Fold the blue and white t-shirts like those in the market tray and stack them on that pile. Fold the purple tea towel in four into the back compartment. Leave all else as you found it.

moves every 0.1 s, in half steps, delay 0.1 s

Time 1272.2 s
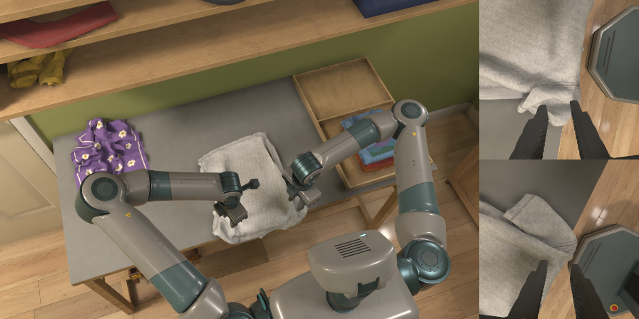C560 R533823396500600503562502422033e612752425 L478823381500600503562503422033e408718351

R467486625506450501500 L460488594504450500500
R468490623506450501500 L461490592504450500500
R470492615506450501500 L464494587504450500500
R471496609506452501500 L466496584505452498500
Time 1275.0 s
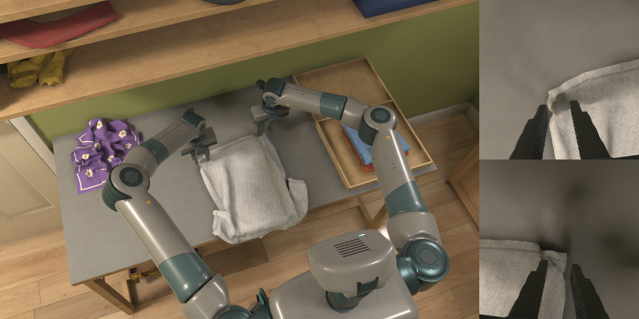C560 R513838472493600506595505531033e591763425 L453839443503600508594495534033e418738367

R498534508 L492534507496494498500
R498520504498500499500 L496518503
L498508499
hold
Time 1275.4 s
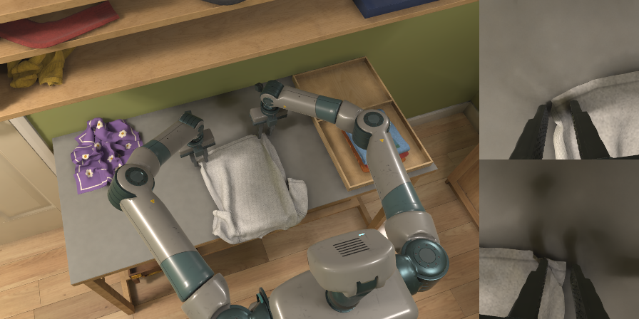C560 R512844473494600503595505531033e588766425 L452844444503600506593494537033e419742368

hold
hold
R501498498502500501500 L501500498
R502500496 L503502499
R502502496 L503504499
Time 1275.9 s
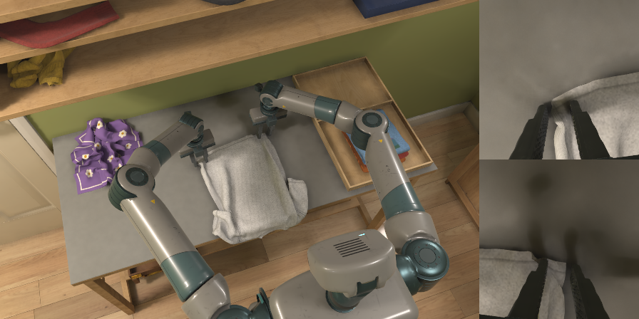C560 R512845473494600504595505531033e588766425 L451845444503600506593495537033e419742368

R502504496 L503504499
R501506498 L501504498
R501506498 L501504498
R499506497500500500493 L503504499503500499494
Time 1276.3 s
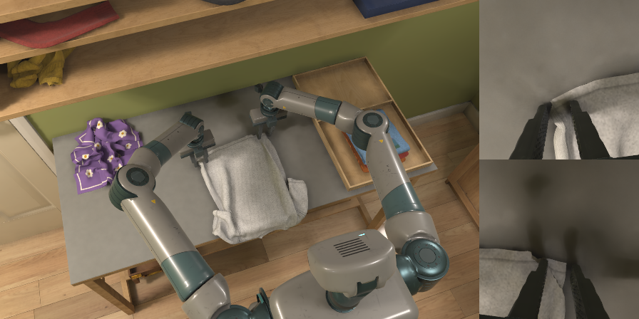C560 R512845473493600504595505531033e588767425 L452845444503600506593495537032e419742368

R497504496 L504504500
R496504495500500500494 L506502501500500500493
R493504496 L510502503
R491506495500500500493 L510504503499500502494
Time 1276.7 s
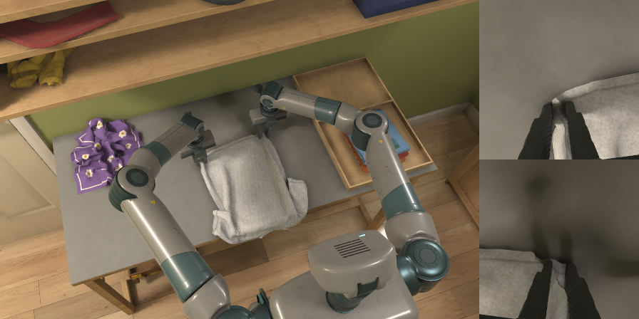C560 R512845473493600504595505531020e587767425 L452845445504600507593494537019e419743369

R489504494 L512504504
L508502502
R494504495
R494504495500498500494 L506504501500500500493
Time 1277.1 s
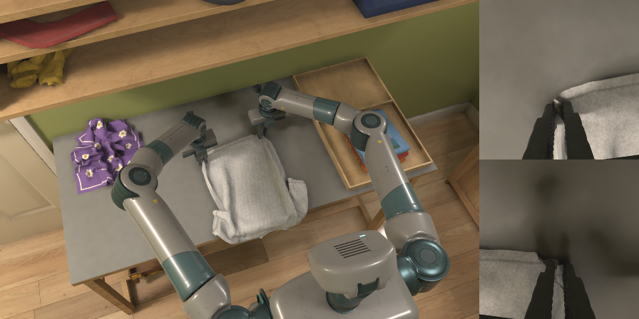C560 R510845473493600504595505531013e586767424 L453845445503600507593495537013e420743369

R492504494500498500494 L509502500500500500493
R494504495 L509504500
R494504495500500500500
hold
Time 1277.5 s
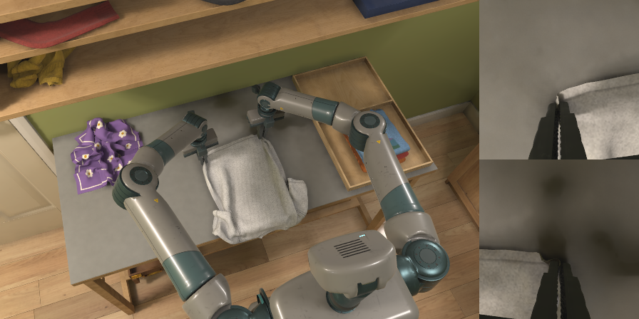C560 R510845473493600504595505532005e586767424 L454845446503600507593495538005e421743370

R497504496 L503502499
hold
hold
R502498496 L502496501503502499500
R505490496501500503500 L503490504
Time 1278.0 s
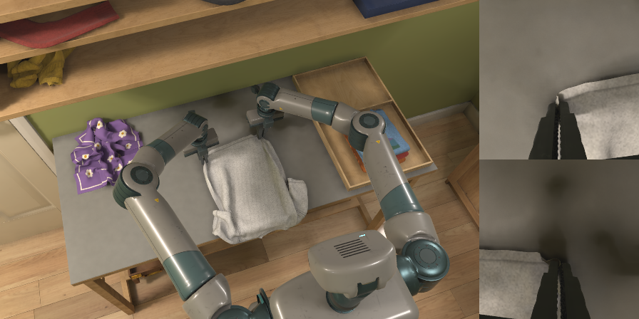C560 R509845472493600504595505531005e585767424 L455845446503600507593494537004e421743370

R512478495503500504500 L503478508505502498500
R517466493504500505500 L503466511505504498500
R522456493504502505495 L503456511507504499500
R524454492504500505500 L502452513507504499500
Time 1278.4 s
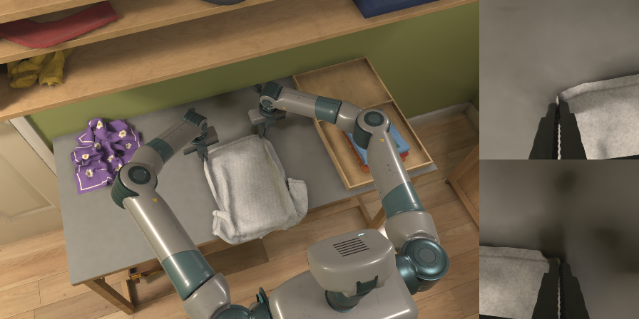C560 R511841472491599506595506531003e591764425 L455841448504599509593493535004e420741369

R524454492503502506500 L502452514507504499500
R524456492503500506500 L501454516508504497500
R523454494503500506500 L502456514508504497500e499484497
R523456494504500505500 L502456513507504499500e503482499
